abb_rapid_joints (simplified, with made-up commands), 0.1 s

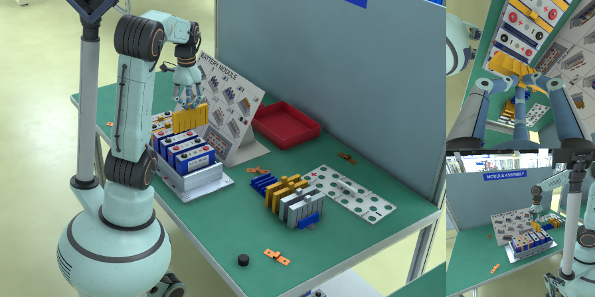R joints -40 -8 116 -8 64 43, 268 205 256, 2 0 -100, 100 0 2, 9, tips 0 -12 144, 12 6 144, -11 5 144. Torso joints 206. Base. Camera -502 -1191 1153, 45 70 -56, 84 -54 0
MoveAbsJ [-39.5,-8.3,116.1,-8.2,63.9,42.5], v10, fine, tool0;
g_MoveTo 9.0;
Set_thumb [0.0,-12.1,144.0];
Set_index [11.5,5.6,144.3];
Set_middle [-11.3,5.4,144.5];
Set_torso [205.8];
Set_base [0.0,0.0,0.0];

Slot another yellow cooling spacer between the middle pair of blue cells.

MoveAbsJ [-46.4,-5.7,116.0,-8.7,62.2,49.8], v300, fine, tool0;
g_MoveTo 0.0;
Set_thumb [0.0,-5.3,140.5];
Set_index [-1.4,1.3,137.3];
Set_middle [1.6,0.9,137.5];
Set_base [0.0,0.2,0.0];
